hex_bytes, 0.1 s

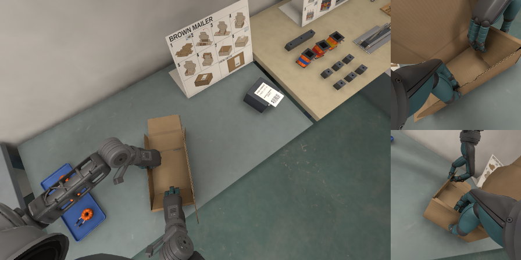R -89 788 4, -2 99 11, -18 -11 98, 43, tips 16 24 123, 21 81 125, 4 83 125, -13 79 121. L -181 778 147, -20 98 -3, -96 -20 -18, 0, tips 15 -31 123, 20 -42 123, 3 -44 123, -12 -44 120. Base. Head 26 69. Camera 1618, 0 93 36, 100 0 0

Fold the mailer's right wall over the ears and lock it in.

8008008008008008009C9800800800800800800800800800800800800800800800800800800FFF800800800800800800800800800800800800800800800800800
